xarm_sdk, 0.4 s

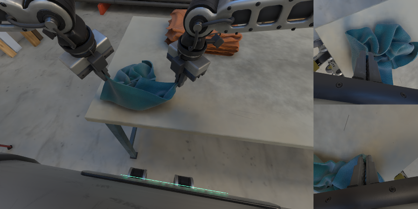R 421 -19 905, 7 7 -100, -68 -73 -10, 4. L 379 216 940, 23 0 -97, 83 -52 20, 3. Base. Head 9 57. Camera 109 10 1238, 53 8 -84, 15 -99 0
right.set_servo_cartesian([421.1, -19.3, 904.9, -174.5, -0.1, -42.9])
right.set_gripper_position(32)
left.set_servo_cartesian([379.3, 216.1, 939.9, 168.6, -7.1, 59.2])
left.set_gripper_position(22)
base.move(0.0, 0.0, 0.0)
head.move(8.6, 57.3)

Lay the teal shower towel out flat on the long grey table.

right.set_servo_cartesian([424.1, -37.4, 967.6, -171.8, -1.1, -57.9])
right.set_gripper_position(11)
left.set_servo_cartesian([393.6, 215.9, 991.2, 167.7, -4.7, 69.1])
left.set_gripper_position(3)
